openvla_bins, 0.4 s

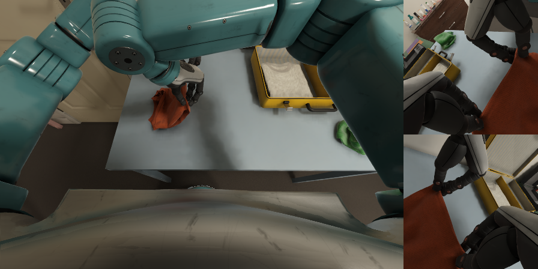R -41 -100 387, -8 45 89, 81 -49 33, 2, tips 16 34 125, 22 52 126, 4 49 127. L -48 -215 438, -9 38 92, -96 -29 2, 0, tips 15 -40 125, 21 -52 126, 4 -50 125. Base. Head 1 66. Camera 447, 0 -41 -91

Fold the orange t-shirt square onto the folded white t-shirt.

128 117 102 128 128 128 0 128 128 128 128 128 128 128 128 128 128 116 103 128 128 128 0 128 128 128 128 128 128 128 128 128 128 128 128 128 128
